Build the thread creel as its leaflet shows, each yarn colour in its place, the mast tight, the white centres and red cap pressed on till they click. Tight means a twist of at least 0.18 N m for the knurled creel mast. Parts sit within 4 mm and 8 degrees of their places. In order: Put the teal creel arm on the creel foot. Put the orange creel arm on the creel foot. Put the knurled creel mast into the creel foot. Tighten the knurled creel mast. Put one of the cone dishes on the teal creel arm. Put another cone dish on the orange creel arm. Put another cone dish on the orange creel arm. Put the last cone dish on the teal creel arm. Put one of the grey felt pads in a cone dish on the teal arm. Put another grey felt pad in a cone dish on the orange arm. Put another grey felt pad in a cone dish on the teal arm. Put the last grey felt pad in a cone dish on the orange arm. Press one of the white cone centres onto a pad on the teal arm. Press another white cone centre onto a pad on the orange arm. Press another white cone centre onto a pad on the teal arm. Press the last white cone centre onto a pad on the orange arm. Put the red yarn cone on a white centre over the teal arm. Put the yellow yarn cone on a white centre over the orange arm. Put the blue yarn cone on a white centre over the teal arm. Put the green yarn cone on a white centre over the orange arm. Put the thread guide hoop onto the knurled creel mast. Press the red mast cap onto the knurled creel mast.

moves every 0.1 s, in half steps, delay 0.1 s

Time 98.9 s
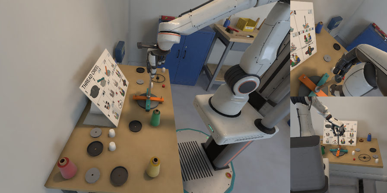C542 R514611425501600499487501599029t521541677i533592678m509592678r486558591l469556582e616501390

R503496501501424502500l501500501
R502498499501434502500r500499501
R502498499502448504500
R503498501500460504500
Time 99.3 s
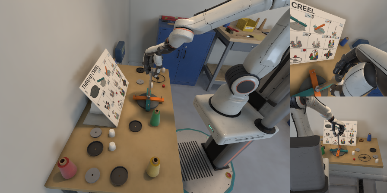C542 R514611424502600499431501572029t521541677i534592678m509592678r486557593l470555584e632502387

R501498502499464503500
R501498502501466502500
R501496502501466502500
R501496502499466503500
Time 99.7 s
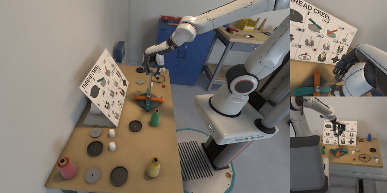C542 R514610424501600500414501552029t521541677i534592678m509592678r486557593l470555584e635503384

R499498503499468503500
R499500503501468502500
R501500502501468502500
R501498502501470502500
